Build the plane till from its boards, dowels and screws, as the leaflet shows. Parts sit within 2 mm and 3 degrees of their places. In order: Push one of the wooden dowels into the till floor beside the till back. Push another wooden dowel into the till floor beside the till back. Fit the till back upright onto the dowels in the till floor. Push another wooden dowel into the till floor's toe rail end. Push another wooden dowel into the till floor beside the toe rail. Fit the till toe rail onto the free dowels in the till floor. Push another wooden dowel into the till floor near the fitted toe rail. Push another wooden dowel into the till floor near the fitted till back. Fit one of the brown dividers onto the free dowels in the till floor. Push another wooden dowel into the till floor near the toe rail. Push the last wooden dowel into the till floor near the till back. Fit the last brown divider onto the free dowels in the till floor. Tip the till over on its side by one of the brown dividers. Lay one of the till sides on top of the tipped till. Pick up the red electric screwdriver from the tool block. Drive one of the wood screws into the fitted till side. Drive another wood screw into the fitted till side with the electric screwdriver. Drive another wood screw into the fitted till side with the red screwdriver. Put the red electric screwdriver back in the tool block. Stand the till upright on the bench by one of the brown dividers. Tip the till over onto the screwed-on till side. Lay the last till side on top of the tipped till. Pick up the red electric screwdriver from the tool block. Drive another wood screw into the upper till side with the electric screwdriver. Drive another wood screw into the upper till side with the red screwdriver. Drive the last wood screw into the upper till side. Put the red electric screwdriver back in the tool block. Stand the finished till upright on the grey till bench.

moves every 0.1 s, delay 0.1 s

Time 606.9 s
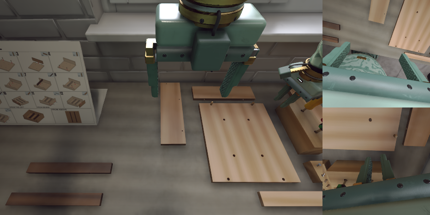C555 R606602328499600502475498597020e626514269 L514550294500600499600500500110e441492295 E500555

R491459457500487505500
R487460458500481507500
R485461460501476509500e518538456
R484463462501473511500e515560466
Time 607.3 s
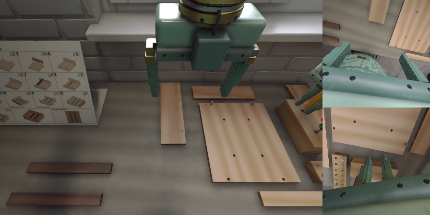C555 R601583309488599502451492587020e638522242 L514550294500600499600500500110e441493295 E500555

R483465464503471511500e507570479
R484467466505471510500e499560491
R485469469506472510500e497537493
R484472472506472510500e499511491
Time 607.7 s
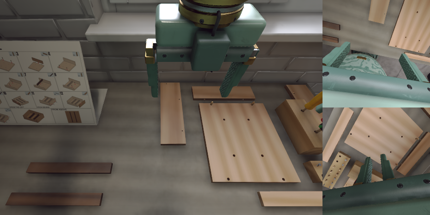C555 R594571296474597503425478563020e639544236 L514550294500600499600500500110e441493295 E500555

R483480478506475509500e501493489
R483486486506478509500e503486486
R479493493507478509500e502485491
R471501501509477510500
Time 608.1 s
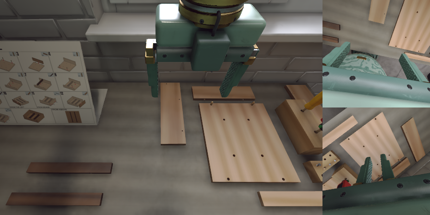C555 R586563288460591501412461527020e640544231 L514550294500600499600500500110e441493295 E500555

R469507507509479510500
R474510510508484508500
R482508509506490505500
R491504505
